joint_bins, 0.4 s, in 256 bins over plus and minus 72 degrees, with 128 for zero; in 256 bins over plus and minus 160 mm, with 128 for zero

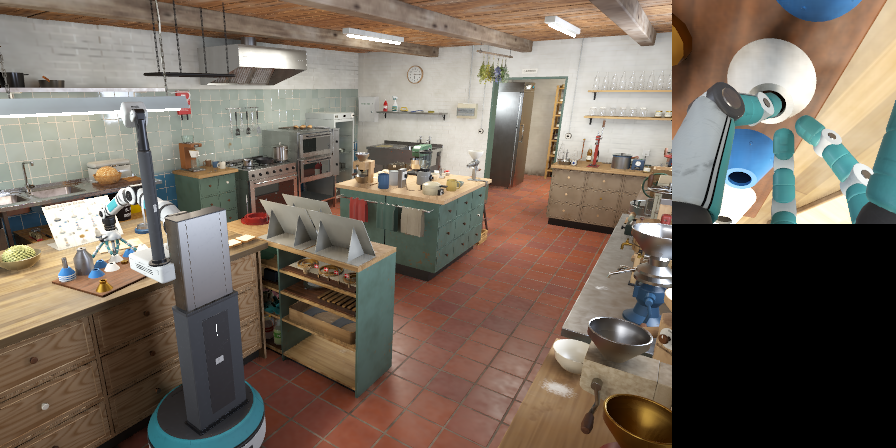R joints -1 66 52 0 61 21, 775 18 54, 0 0 -100, 94 -34 0, 19, tips 0 -17 146, 113 -37 129, 10 14 146, -10 14 146, -113 -36 129. Torso joints 795. Base. Camera -1758 1084 975, 59 -75 -30, -78 -62 0

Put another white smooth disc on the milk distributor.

128 129 128 128 127 128 29 128 128 128 128 128 128 128 128 128 128 128 128 128 128 128 128 128 128 128
